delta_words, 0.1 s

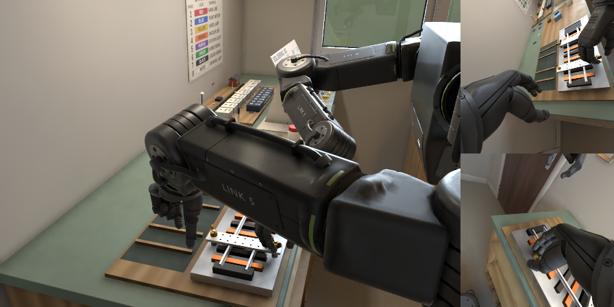R 94 450 602, 3 99 -13, -97 0 -24, 20, tips 12 23 105, 17 55 105, 3 57 105, -10 56 102, -23 58 92. L -63 341 490, 0 100 0, 31 0 -95, 36, tips 12 -15 105, 20 -63 105, 6 -64 105, -9 -34 55, -18 -33 50. Base. Camera 514, 0 41 91, 100 0 0

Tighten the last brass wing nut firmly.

R up 5 close 1t500500500i500500500m500499500r500500500l500500500 L right 0 open 1t499499499i500500500m500500500r500500500l500500500 B500500500
